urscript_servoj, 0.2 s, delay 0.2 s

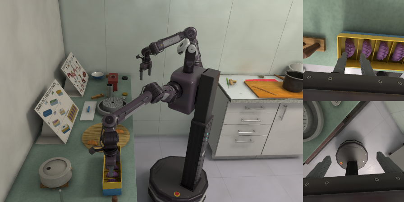R joints 162 7 -143 108 -31 58 -173, 438 -62 244, 0 0 -100, 0 -100 0, 110. L joints 20 122 -78 57 -57 53 -94, 64 802 132, 0 0 -100, 63 -77 0, 31. Torso joints 646. Base. Camera -536 1470 1055, 44 -75 -50, -84 -54 6
servoj([2.8260, 0.1194, -2.4921, 1.8785, -0.5461, 1.0069, -3.0126]) # right
rq_move(0) # right
servoj([0.3460, 2.1325, -1.3577, 0.9956, -0.9916, 0.9304, -1.6452]) # left
rq_move(183) # left
set_torso([0.646])
set_base([0.000, 0.000, 0.0000])

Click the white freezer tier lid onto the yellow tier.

servoj([2.8262, 0.1186, -2.4910, 1.8772, -0.5464, 1.0085, -3.0119]) # right
servoj([0.2955, 2.2428, -1.1048, 1.2641, -1.0565, 0.8118, -1.6787]) # left
rq_move(180) # left
set_base([0.000, 0.000, -0.0004])
